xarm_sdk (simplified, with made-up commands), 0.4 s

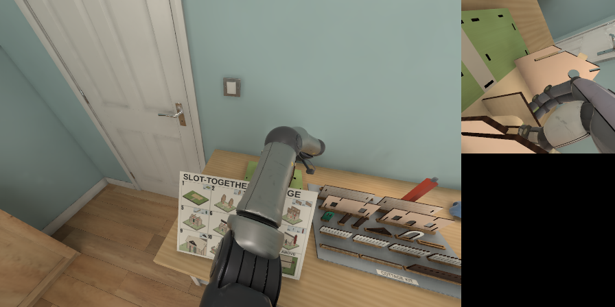R -24 -672 81, 1 -25 -97, 100 1 1, 18, tips 12 24 104, 20 54 105, 5 54 105, -8 34 55. Base. Head -75 40. Camera 71 -86 630, 20 -74 -64, -96 -27 0
arm.set_servo_cartesian([-24.5, -671.9, 80.9, 179.5, 14.6, 90.3])
arm.set_gripper_position(187)
arm.move_thumb(12.4, 24.0, 104.4)
arm.move_index(19.9, 54.3, 105.1)
arm.move_middle(5.0, 54.3, 105.1)
arm.move_ring(-8.5, 33.9, 55.2)
base.move(0.0, 0.0, 0.0)
head.move(-74.5, 40.0)

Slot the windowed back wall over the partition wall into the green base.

arm.set_servo_cartesian([-25.9, -671.5, 137.1, 179.5, 14.4, 88.4])
arm.set_gripper_position(192)
arm.move_thumb(12.0, 23.3, 104.4)
arm.move_index(19.1, 54.3, 105.1)
arm.move_middle(4.5, 54.5, 105.0)
arm.move_ring(-8.5, 33.9, 55.3)
base.move(-0.2, 0.0, 0.0)
head.move(-74.4, 40.0)
